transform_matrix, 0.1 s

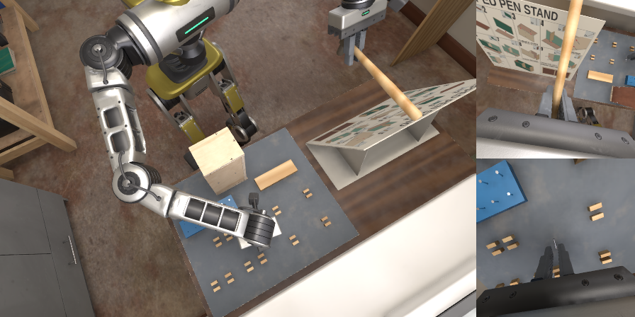R 564 -217 46, 0 0 -100, 38 92 0, 12. L 429 225 318, 39 -8 -92, -26 -97 -3, 12. Base. Camera 584 -251 806, -29 19 -94, 67 74 -6
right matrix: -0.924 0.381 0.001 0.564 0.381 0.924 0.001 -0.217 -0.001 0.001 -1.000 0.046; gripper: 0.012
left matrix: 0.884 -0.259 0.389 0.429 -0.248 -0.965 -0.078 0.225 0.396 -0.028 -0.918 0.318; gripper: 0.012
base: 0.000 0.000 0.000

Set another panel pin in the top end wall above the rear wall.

right matrix: -0.928 0.373 0.001 0.563 0.373 0.928 0.001 -0.217 -0.001 0.001 -1.000 0.032
left matrix: 0.884 -0.259 0.390 0.428 -0.249 -0.965 -0.078 0.225 0.396 -0.028 -0.918 0.319; gripper: 0.000
